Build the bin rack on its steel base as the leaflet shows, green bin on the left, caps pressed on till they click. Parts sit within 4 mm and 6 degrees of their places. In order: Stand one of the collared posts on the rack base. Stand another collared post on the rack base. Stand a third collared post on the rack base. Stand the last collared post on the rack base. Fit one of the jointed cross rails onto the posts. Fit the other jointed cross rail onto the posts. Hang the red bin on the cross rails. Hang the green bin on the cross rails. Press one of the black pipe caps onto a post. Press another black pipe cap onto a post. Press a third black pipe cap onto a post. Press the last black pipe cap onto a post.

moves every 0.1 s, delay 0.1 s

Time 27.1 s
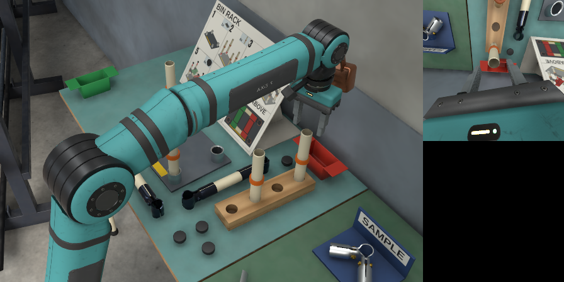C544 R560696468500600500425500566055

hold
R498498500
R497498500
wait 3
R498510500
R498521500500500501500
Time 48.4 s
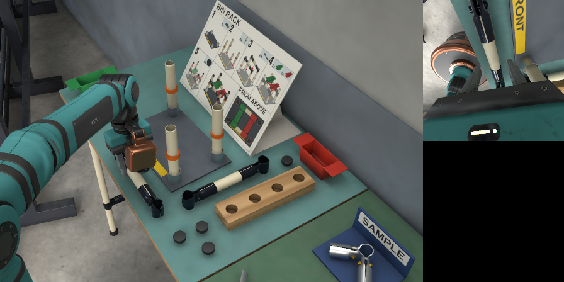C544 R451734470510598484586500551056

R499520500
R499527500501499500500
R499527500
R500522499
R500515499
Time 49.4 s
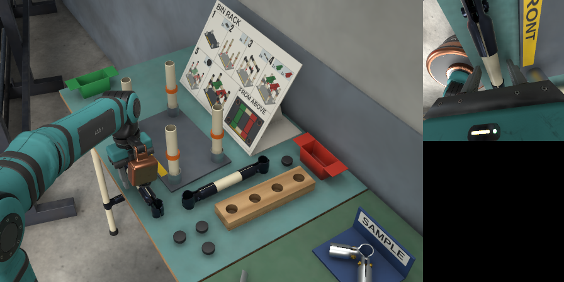C544 R451746471510598484585500552052

R500499499500500500460
R500499500500500500469
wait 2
R500488499
R500475499
R499457499499500501500
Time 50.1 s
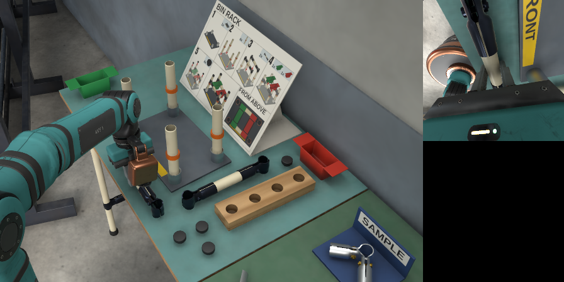C544 R451745471510598484585500552027

R499443499498500502500
R499434499497499504500
R499431499496499506500
R499431500496499507500
R500432504496499507500
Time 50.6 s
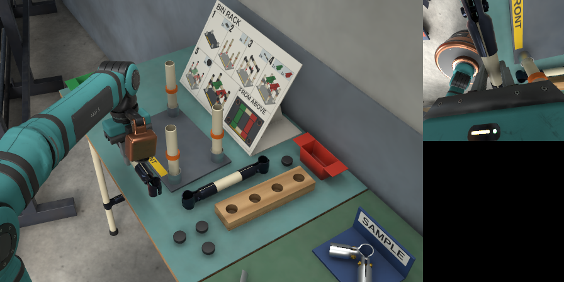C544 R451720471505598481585506553027

R502433510496498507500
R506436517495498507500
R511448529495498507500
R516462540495499506500
R519479547496499506500
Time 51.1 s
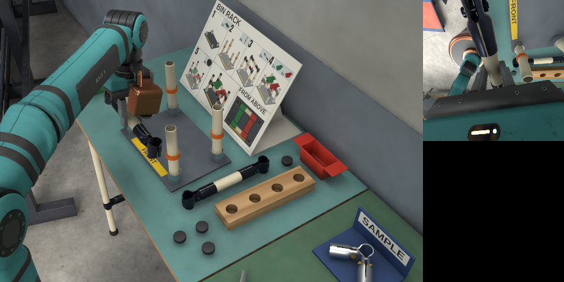C544 R453694478496596474582518554027

R519491549497499505500
R517500542
R513505532499500502500
R508507519
R504508510
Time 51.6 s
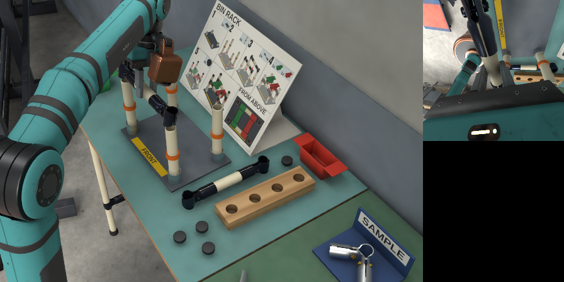C544 R461692497490595470580525554027

hold
hold
hold
hold
R500499499
R499502499500499501500
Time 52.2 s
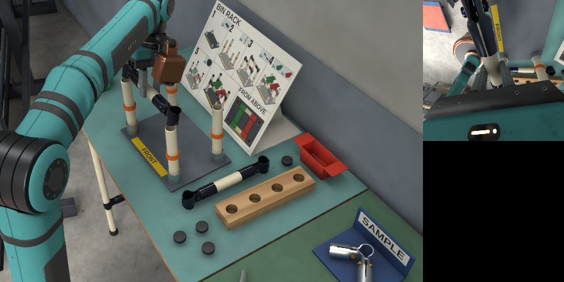C544 R461694498490595470580525554027

R499504499
R499505498501499501500
R498503498
R496501496
R495499496
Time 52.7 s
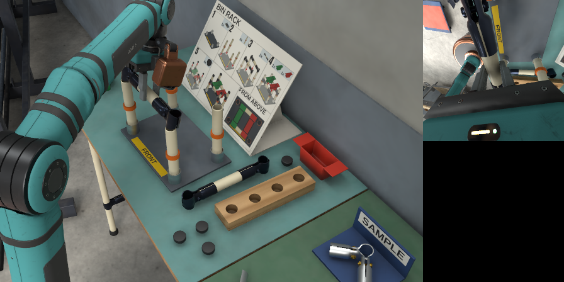C544 R461697498489595471579526555027

R495499496501500498500
R496500497505500493500
R497501497508500488500
R498502498510500486500
R500503499510500486500
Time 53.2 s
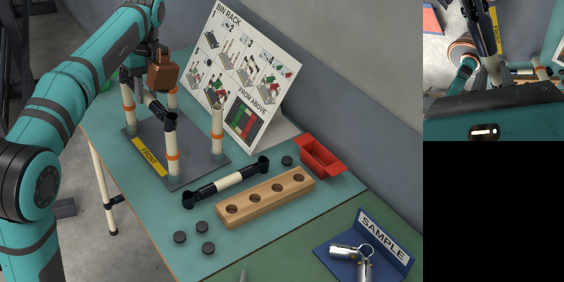C544 R459698497500598478582513556027

R500503500508500489500
hold
hold
hold
R501507499
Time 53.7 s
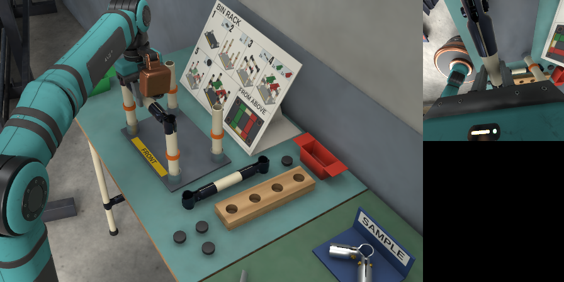C544 R459699497510598485582501557027

R501518498
R501529498
R501533498499500499500
R500532498
R500527499
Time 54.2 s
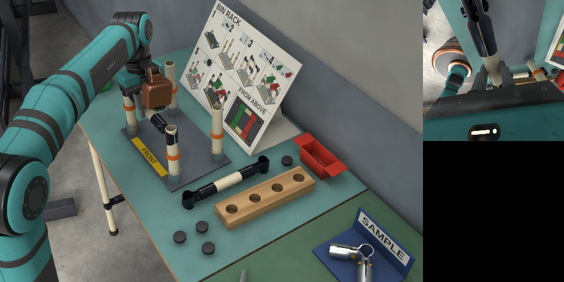C544 R460711497510598484582501557027

R500519499
R500512499
R500506499
R500502499
hold
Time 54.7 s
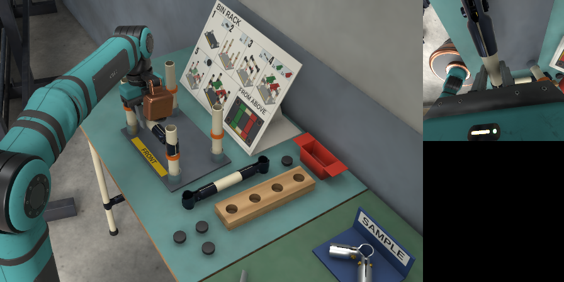C544 R460718497510598484582500557027

R500500499500500500514
hold
hold
hold
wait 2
R500489499
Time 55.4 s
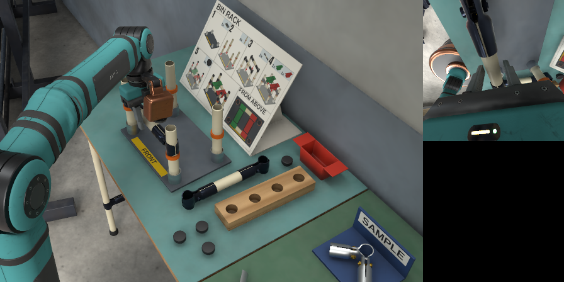C544 R460718497510598484582501557041

R500477498
R503461497500498500500
R508451494500495500500
R519452489500490500500
R528458483500485500500
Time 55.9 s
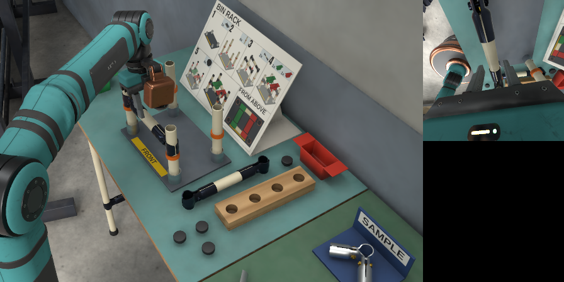C544 R462703495511598485579501561041

R534470480500481500500
R534479480500479500500
R535487480500478500500
R535491479500478499500
R535495479500478499500
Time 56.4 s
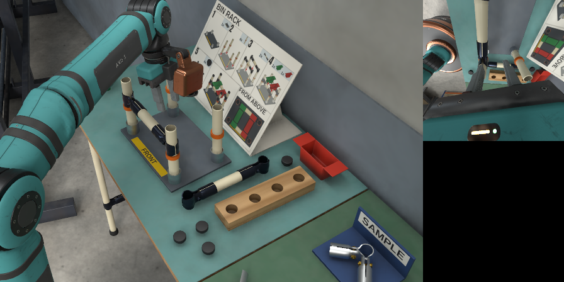C544 R477694487515598489557501582041

R535496479501478499500
R535498479501477500500
R535501480500477500500
R534505480500478499500
R533508480500478499500
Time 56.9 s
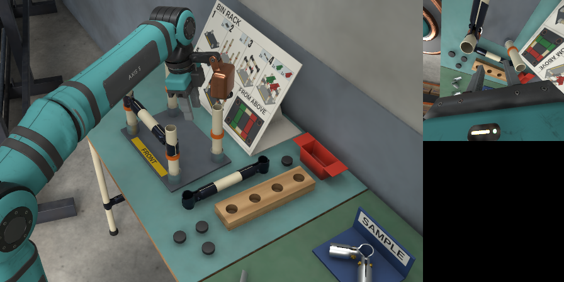C544 R493694478517598495525501597041

R532511481501478499500
R531515482500478499500
R528522483500478499500
R524526485500478500500
R519531488501478500500
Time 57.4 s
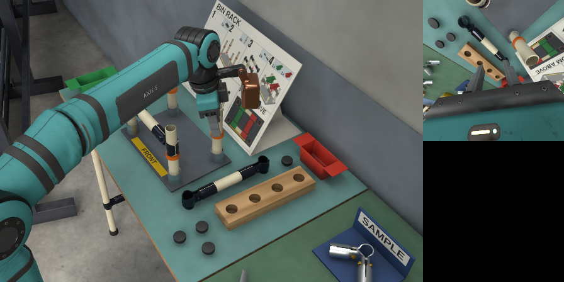C544 R506702471518598501492500600041

R516533490501478500500
R512537493500477499500
R508539495500478499500
R504544497500480499500
R502546498501483500500
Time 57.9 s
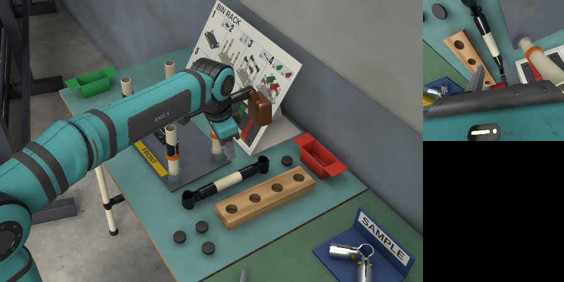C544 R512719468517598507459500591041

R500541499501487500500
R499533499
R499523499500496500500
R499515499
R499507500
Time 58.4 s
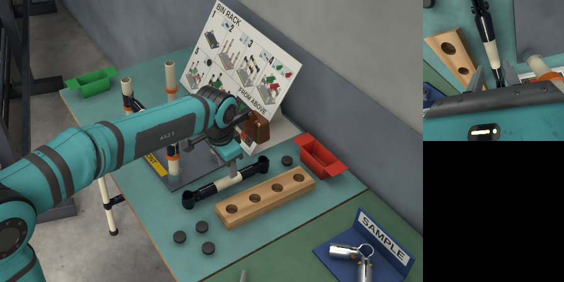C544 R512733468516598510448500585041

hold
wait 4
R498499500
hold
hold
hold
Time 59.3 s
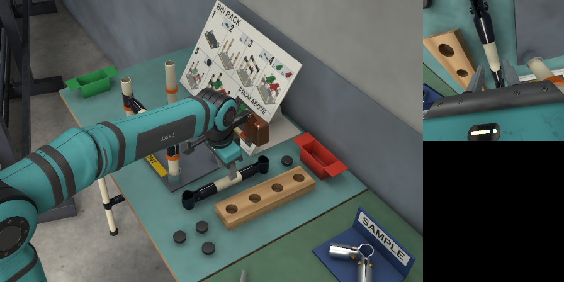C544 R512734468516598510448500585041

R499509499500500499500
R499519499
R499527499
R499527499
R499521499
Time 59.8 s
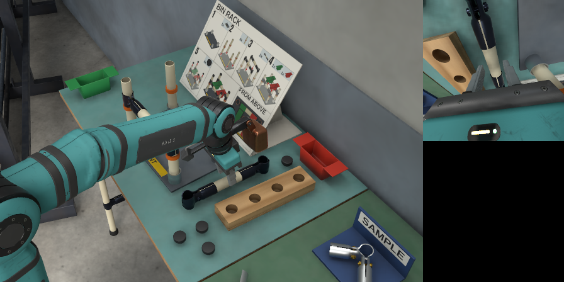C544 R511742468517598510448500585041

R499515500
hold
hold
R499500499
R499499499500500500460
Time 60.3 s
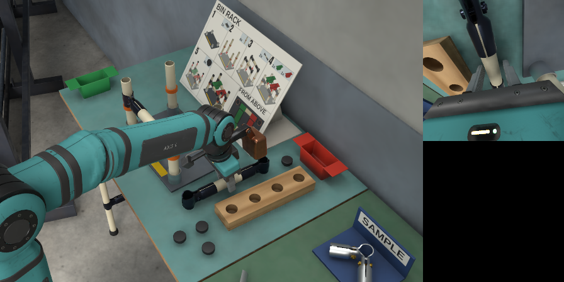C544 R511746468517598510448500585041

hold
hold
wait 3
R500488499
R500475499500499500500
R499456500501495501500
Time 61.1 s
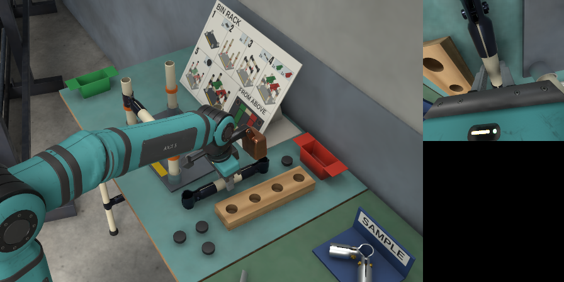C544 R512745468516598509448500585027

R498443500501491501500
R498439500501485502500
R498442500501481503500
R498448500501478504500
R498452501501478504500
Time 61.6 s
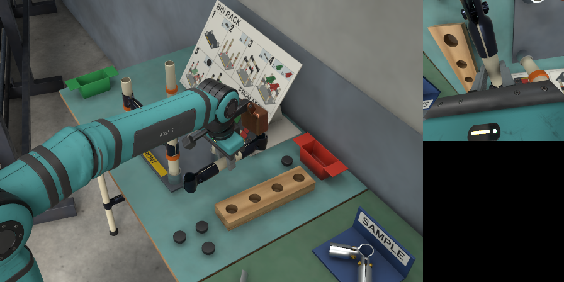C544 R511722468511598513433498574027

R497453501501477504500
R497454501501477504500
R497454501501477504500
R497455503501478504500
R495455507501478505500
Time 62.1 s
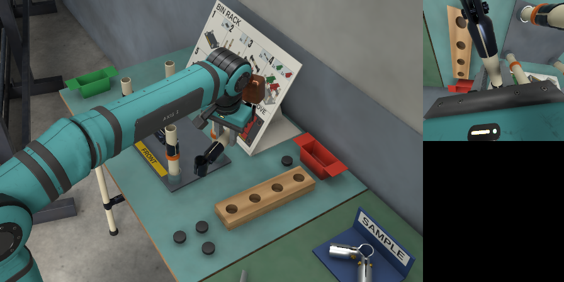C544 R510703469500599516411492546027

R493456511501478505500
R491460517501477504500
R488465523502477504500
R486473530501477504500
R484480535501478505500
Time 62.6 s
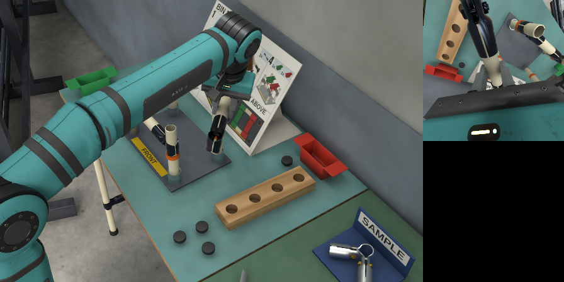C544 R507686476488598515402486513027

R484489538501478505500
R483496539501478505500
R483502539501477504500
R483506539501477504500
R483508540502477504500
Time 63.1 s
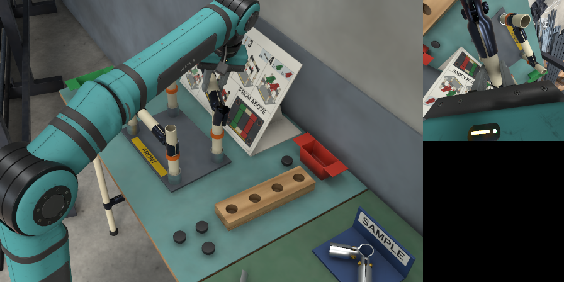C544 R500683493477597510404480478027

R483509540502478505500
R481511543501480504500
R481512545501483504500
R483514540500488503500
R487514531500492502500
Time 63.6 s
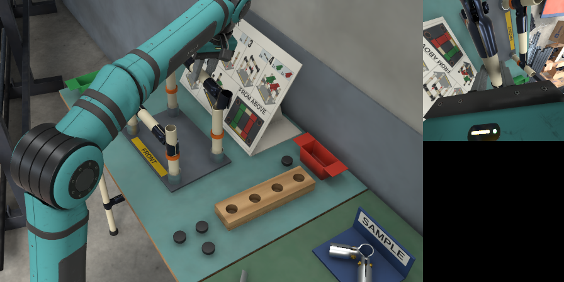C544 R492689512470595503417475450027

R492512518
R496508509
R498504503501500500500
hold
hold
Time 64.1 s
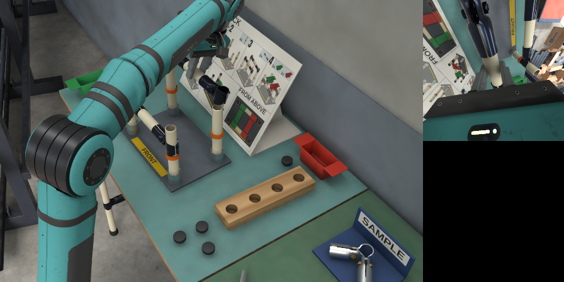C544 R490694519468595502420474446027

hold
R499499499
R499502498
R499504498
R498504497500500499500
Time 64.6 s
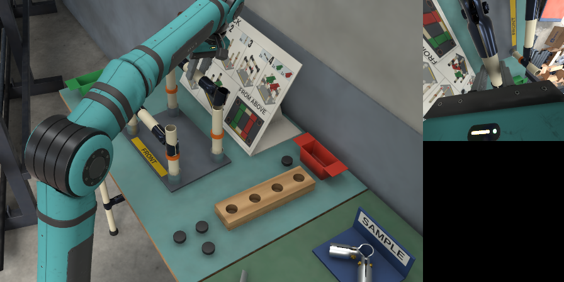C544 R490695518468595502420474446027

R497502497
R495500496
R494499495501499499500
R495499496504499495500
R496500497507500490500
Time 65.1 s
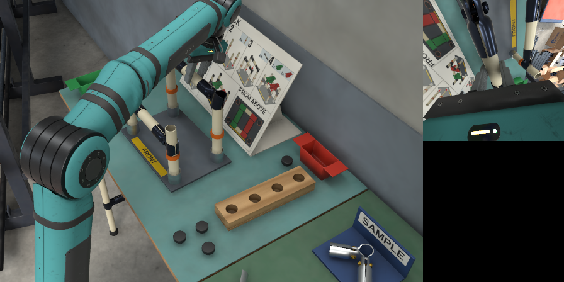C544 R488697517471596503420477445027

R497501498509500487500
R499502499510500486500
R500503499509500487500
R500502499506500491500
hold
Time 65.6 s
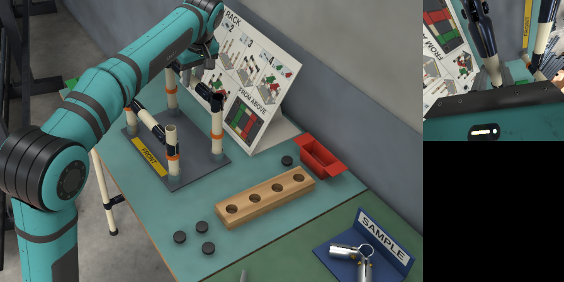C544 R488698517489598515417499444027

hold
hold
R499497499
R499499499
R499508499
R500518499
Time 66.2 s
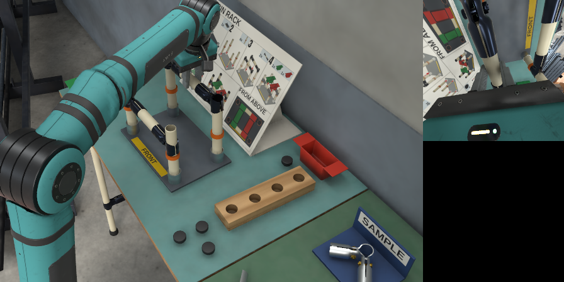C544 R488700517490598516417500444027

R500528499
R500533499500500501500
R499532499
R499527499
R499518498
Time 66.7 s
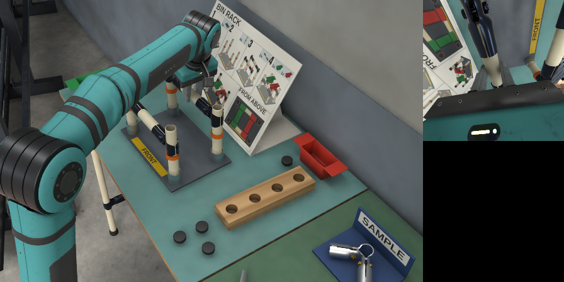C544 R488713517489598516417500444027

R499511499
R500505499
R500502499
hold
R499500499500500500514
